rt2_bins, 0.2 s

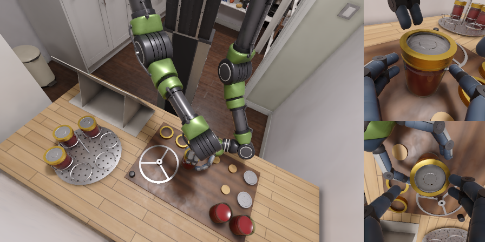R 383 187 133, -2 -3 -100, 100 5 -2, 77, tips 0 -48 146, 12 46 146, -12 46 147. L 386 204 70, 61 -72 -33, -76 -65 0, 81, tips 0 50 145, 12 -49 146, -12 -48 147. Base. Camera 703 122 800, -56 -2 -83, -26 95 15

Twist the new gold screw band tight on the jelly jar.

0 130 129 119 130 127 135 99 128 128 128 128 128 128 128 128 128 128 127 125 119 120 125 90 128 128 128 128 128 128 128 128 128 128 128 128
